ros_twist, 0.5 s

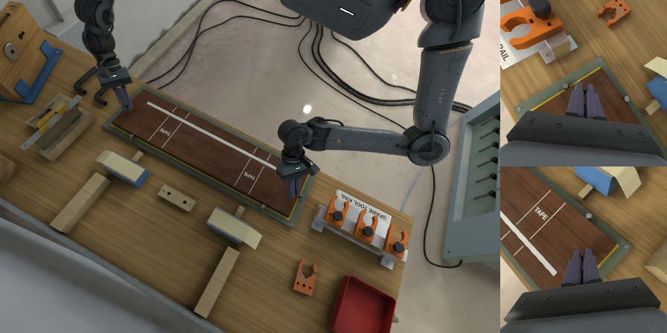R 465 -453 50, 32 48 -82, 84 -55 0, 8. L 415 195 52, 35 45 -82, 79 -61 0, 8. Base. Camera 760 137 812, -41 -13 -90, -52 85 11

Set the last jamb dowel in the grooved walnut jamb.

right_twist: {linear: {x: -0.002, y: 0.001, z: -0.010}, angular: {x: 0.00, y: 0.00, z: 0.00}}
right_gripper: {position: 0.000}
left_twist: {linear: {x: -0.005, y: 0.002, z: -0.012}, angular: {x: 0.00, y: 0.00, z: 0.00}}
left_gripper: {position: 0.000}
cmd_vel: {linear: {x: 0.000, y: 0.000}, angular: {z: 0.000}}
